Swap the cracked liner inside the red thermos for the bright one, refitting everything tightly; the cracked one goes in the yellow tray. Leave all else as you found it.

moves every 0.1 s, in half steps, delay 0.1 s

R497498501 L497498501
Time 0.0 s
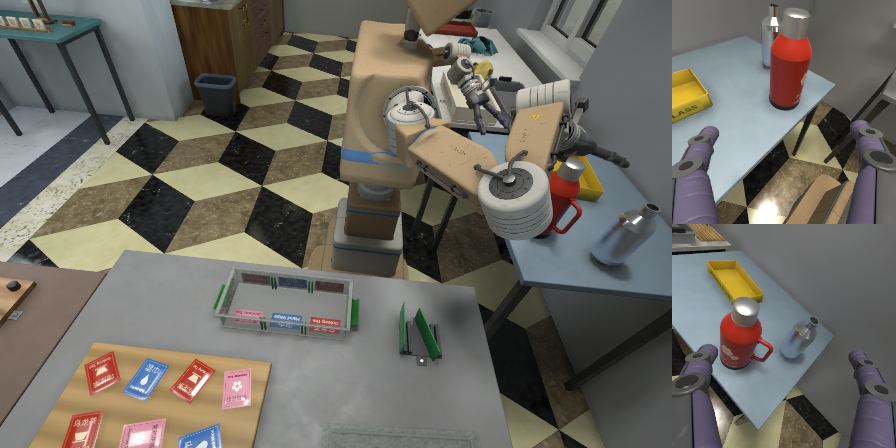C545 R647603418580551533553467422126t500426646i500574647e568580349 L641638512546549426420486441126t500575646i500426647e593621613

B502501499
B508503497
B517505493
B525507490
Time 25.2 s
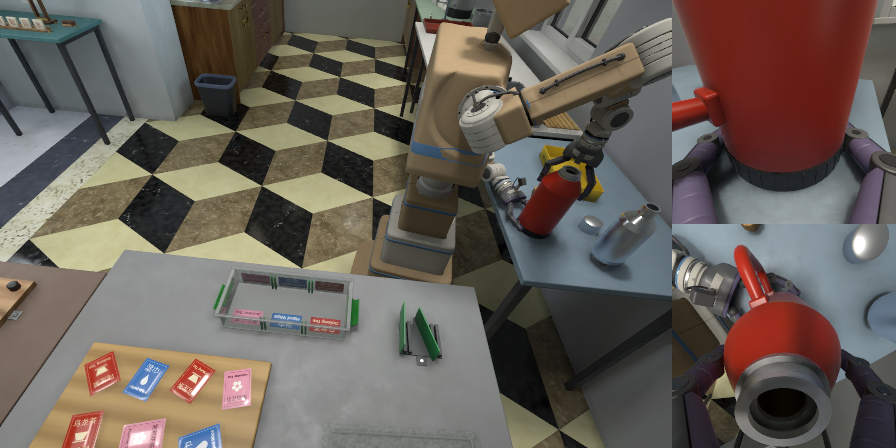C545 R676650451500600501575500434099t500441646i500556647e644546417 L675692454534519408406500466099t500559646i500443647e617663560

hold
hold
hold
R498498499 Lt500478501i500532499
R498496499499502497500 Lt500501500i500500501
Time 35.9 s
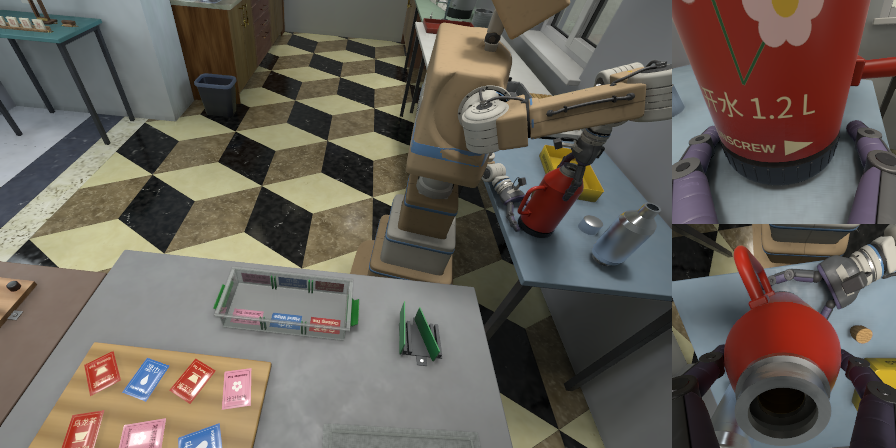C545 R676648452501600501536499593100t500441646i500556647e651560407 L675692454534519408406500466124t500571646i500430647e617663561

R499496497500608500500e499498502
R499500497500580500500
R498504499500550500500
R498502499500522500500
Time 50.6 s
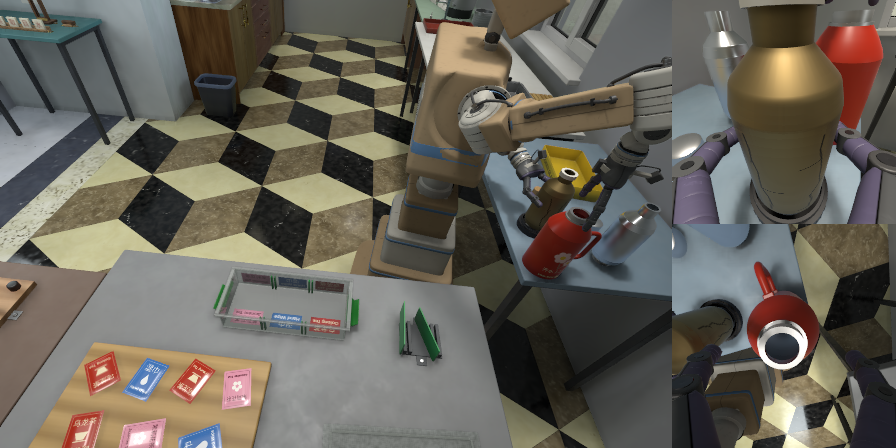C545 R664635411501600501457501410125t500429646i500570647e625549377 L676665453533526409406500466080t500552646i500455647e618663559

Lt500458491i500557478
Lt500457491i500555479
Lt500460492i500553481
Lt500463493i500551483
L498498504t500464494i500550484
R498498504 Lt500465494i500549484
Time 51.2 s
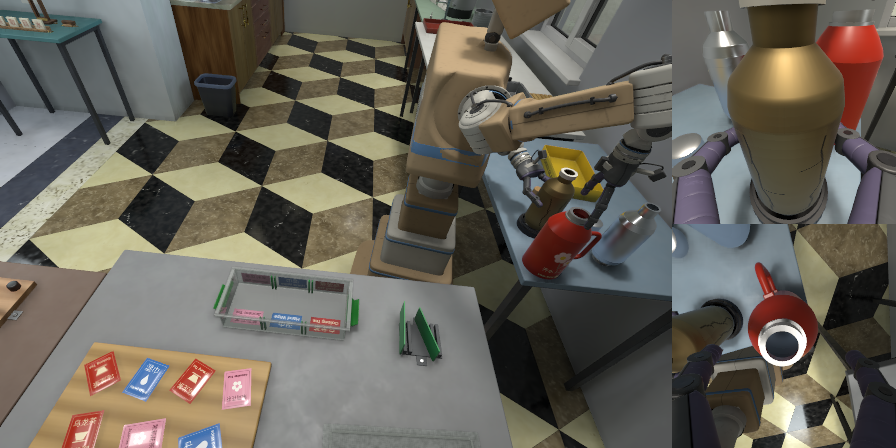C545 R664634411500600501457501410125t500429646i500570647e624548377 L676665453533526409406500466078t500551646i500455646e618663559

Li500548485
L498496504t500466495
Li500548486
hold
R498486504500492500500t500511500i500488500
R499466506498476499500
R507452529498448499500t500510500i500488500e498466534
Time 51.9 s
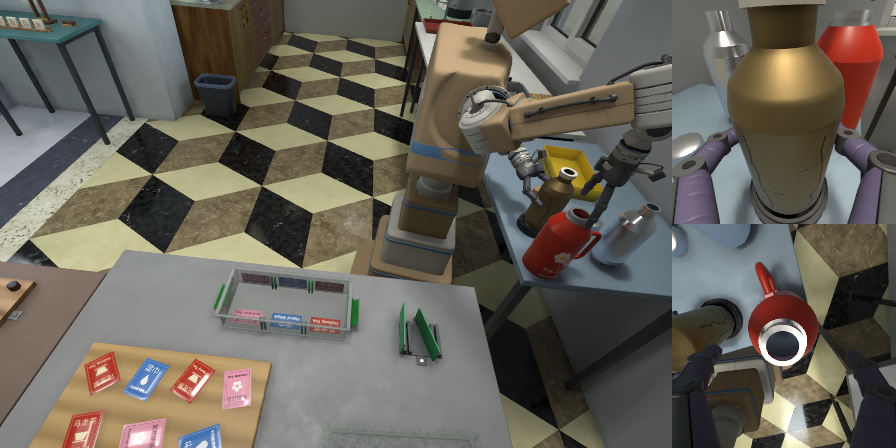C545 R664634411500600501458501409120t500432647i500568647e624548377 L676665453533526409406500466079t500551646i500455646e618663559

R518452569498418499500t500506500i500489500
R529466604499400502500t500505500i500488500 Li500549485
R534482628499392502500t500505499i500488500 L498498504
R535496631500394500500t500506499i500489500
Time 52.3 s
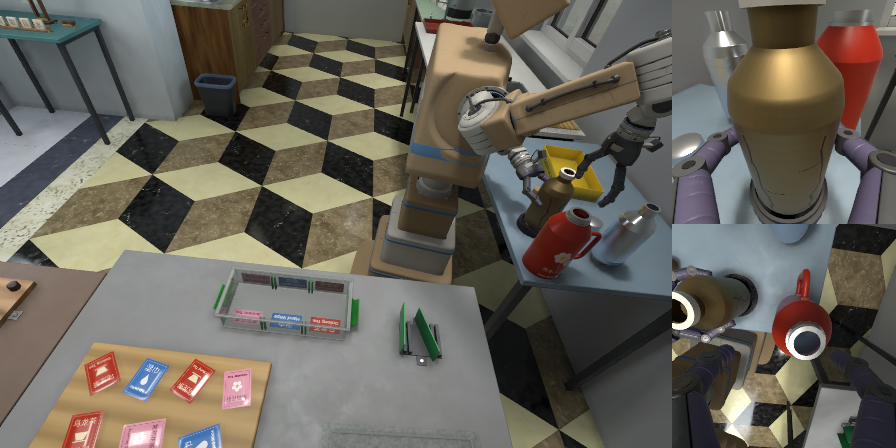C545 R668626423500600500508500400092t500444647i500552647e627541389 L676665453533526409406500466079t500551646i500455646e618663559

R532502632501392498500t500507500i500495500
R526512607503408499500t500508500i500496500
R515526570502434501500t500508500
R507528529503464499500t500505500i500486498
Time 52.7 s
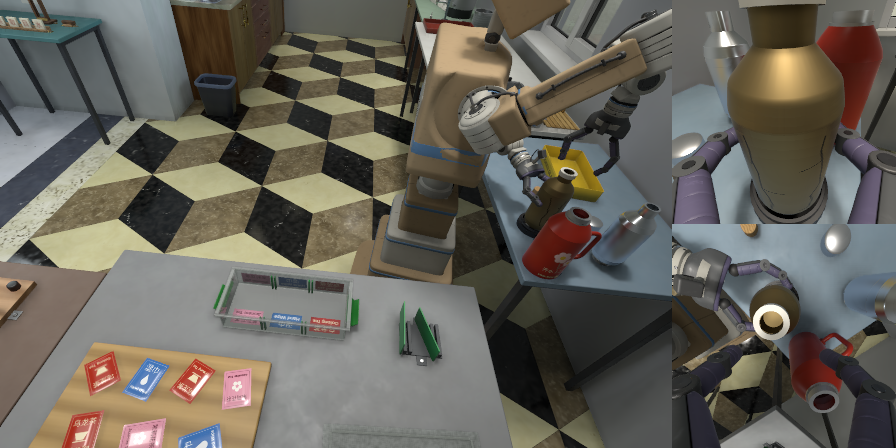C545 R675626448500600499572499431076t500451646i500543647e637540410 L676665453533526409406500466079t500551646i500455646e617663559

Rt500501500i500499500
Rt500502500
hold
hold
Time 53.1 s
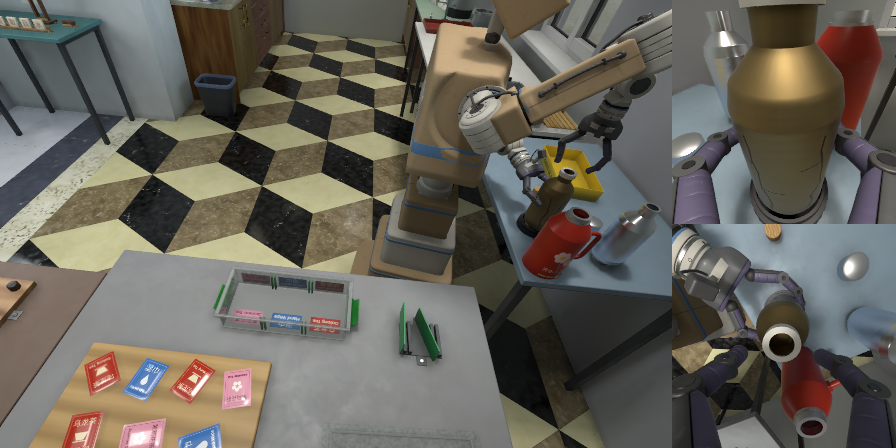C545 R676630452500600500582500443066t500456646i500539646e639542412 L676665453533526409406500466079t500551646i500455646e617663559

R499498502
R497502501t500505500i500495500
R497516503
R495530502t500505500
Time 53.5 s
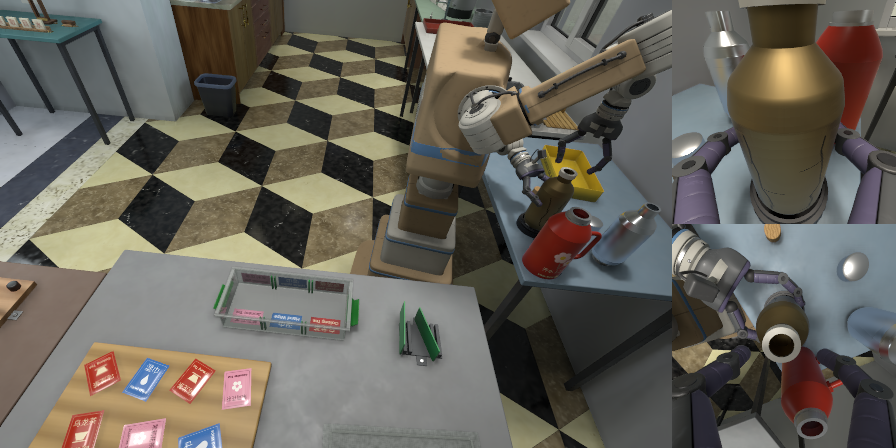C545 R676631452500600500582500443063t500460646i500539647e639542412 L676665453533526409406500466079t500551646i500455646e617663559

R495536502499500502500t500505500i500495500e514514508
R497530503t500505500i500495500e512512507
R497516501t500505500i500495500
Rt500505500i500495500
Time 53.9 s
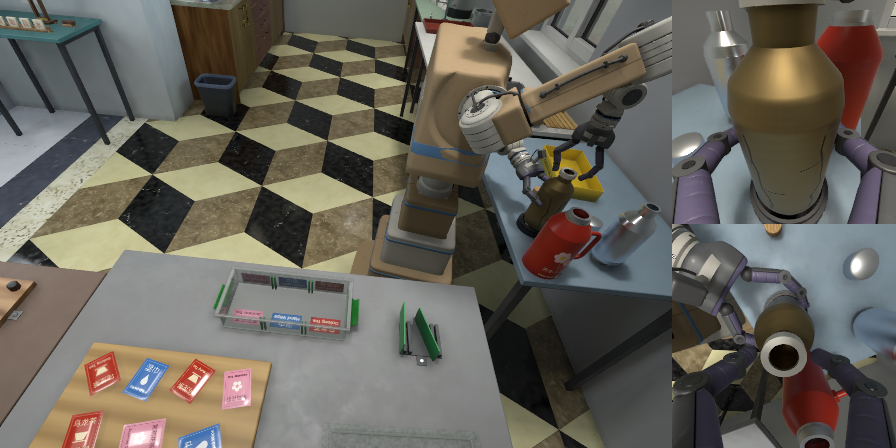C545 R676638453499600500582501443052t500466646i500534647e642544413 L676665453533526409406500466079t500551646i500455646e617663559

Rt500505500i500495500
Rt500505500i500495500
Rt500505500i500495500
Rt500506499i500491498
Rt500520493i500471489
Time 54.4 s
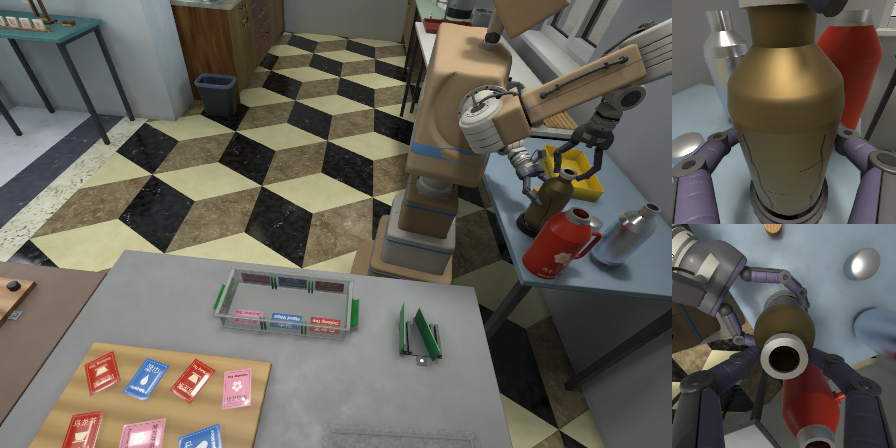C545 R676638452499600500582500443041t500471646i500529647e642545413 L676665453533526409406500466079t500551646i500455646e617663559

R497498501t500532486i500454476
Rt500536482i500450471
Rt500534484i500453474
Rt500527489i500460481
R497494501t500520493i500468487
R498490499t500516495i500474491
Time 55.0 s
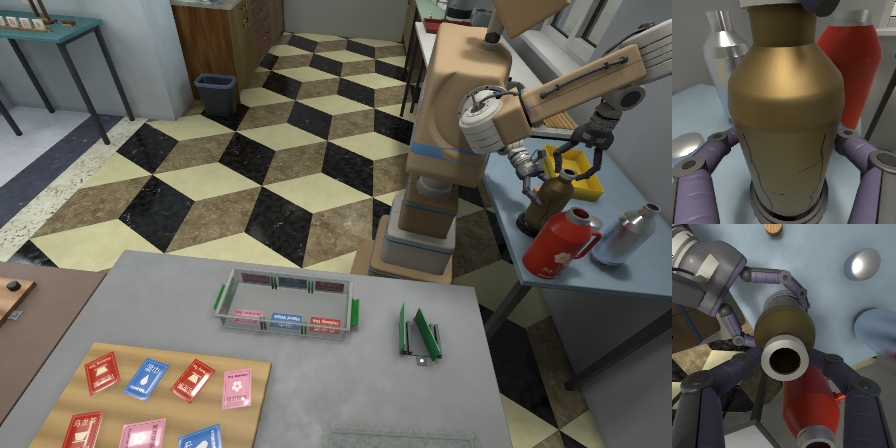C545 R675638453500600500582500443038t500474645i500528646e642545413 L676665453533526409406500466079t500551646i500455646e617663559

R498488499
R497486501t500518494i500471490
R497484501t500522492i500466486
R499484502t500526490i500462483
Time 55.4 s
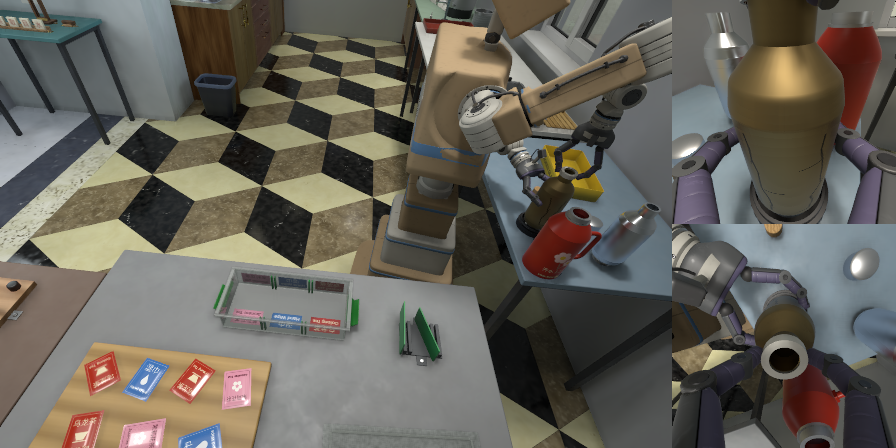C545 R675637453499600500582500443039t500473646i500528647e642544413 L676664453533526409406500466079t500551646i500455646e617663559

R498484499t500529488i500457479
R497484501t500532486i500454475
R497484501t500535483i500450471
R499480502
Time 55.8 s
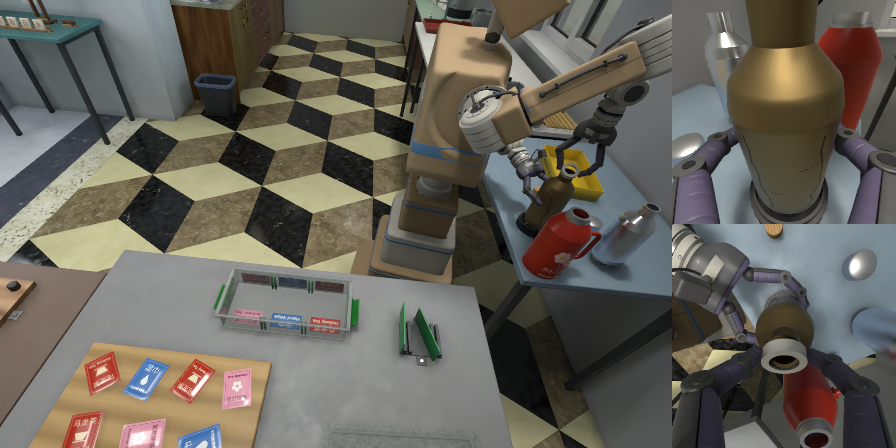C545 R675635453499600500582501443037t500473646i500527646e641543413 L676664453533525409406500465079t500551646i500455646e617663559

R497474497
R486456481
R469446460498500499500t500519491i500473484
R451448433t500520491
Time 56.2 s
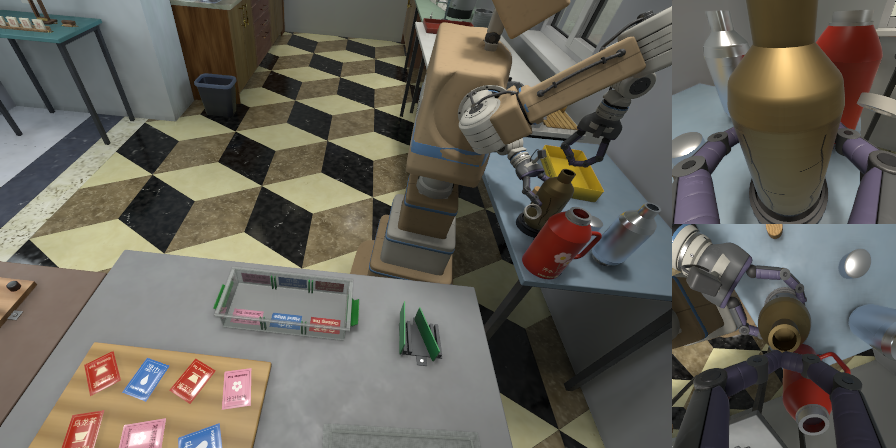C545 R674628450500600500582500443000t500492638i500502637e638541412 L676665453533526409406500466079t500551646i500455646e617663559

R448466429t500491507i500510509
R465484454t500494506i500508508
R489494486t500498504i500506506
R499498502t500503502i500500503
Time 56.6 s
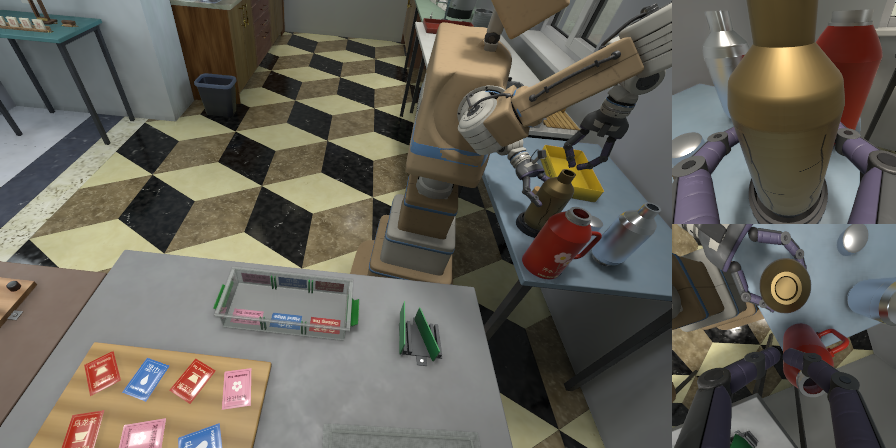C545 R666623439501600500582500443005t500487645i500508645e629536400 L676665453533526409406500466079t500551646i500455646e617663559

R498498504500500500500t500505500i500496500
Rt500505500i500495500
Rt500505498i500493497
Rt500517491i500475485
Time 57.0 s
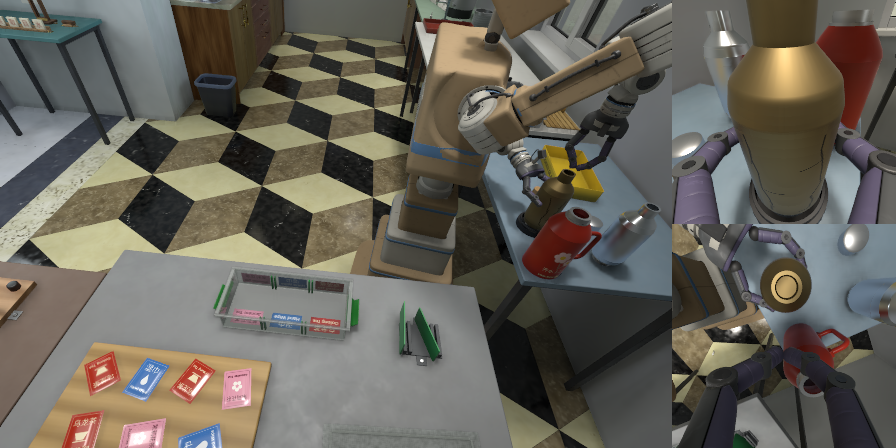C545 R666623439500600500582500443000t500492646i500506647e629536400 L676665453533526409406500466079t500551646i500455646e618663559

Rt500522487i500468479
Rt500515492i500477487
Rt500507496i500488494
Rt500500499i500497499
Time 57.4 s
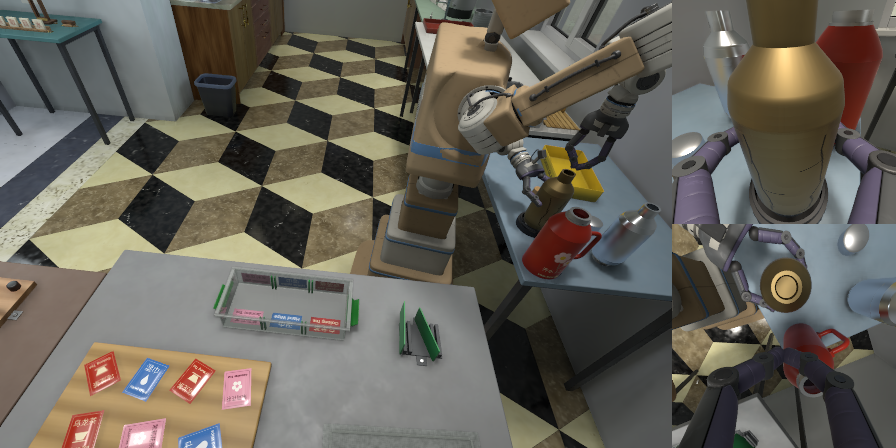C545 R666623439500600500582500443000t500494645i500504646e629536400 L676665453533526409406500466079t500551646i500455646e617663559

Ri500498499
Rt500501499
hold
hold
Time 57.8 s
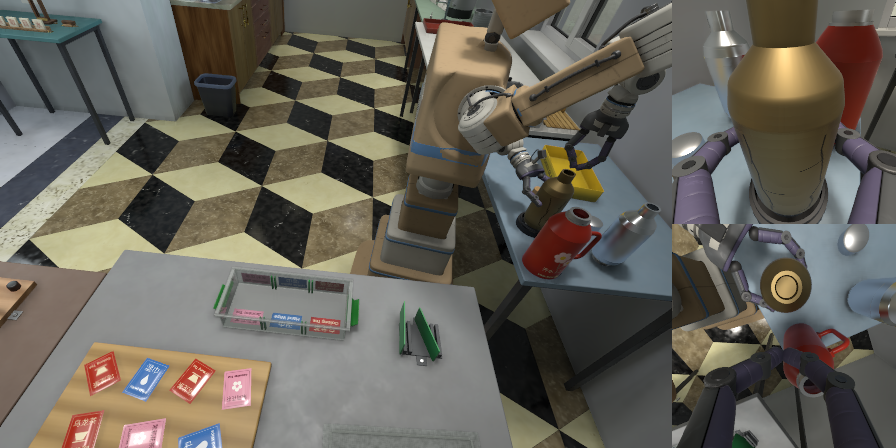C545 R666623440500600500582500443000t500492645i500505646e629536400 L676665453533526409406500466079t500551646i500455646e617663559

hold
hold
hold
hold
